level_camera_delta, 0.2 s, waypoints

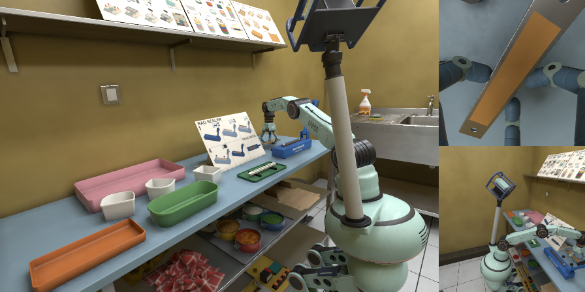R 319 406 1523, -1 100 -1, -66 0 76, 36, tips 0 -31 133, 19 12 132, -21 13 131. Base. Camera 435, -2 25 97, 100 7 0

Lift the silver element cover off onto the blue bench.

R500523500501500500485t500504498i498496499m501498499
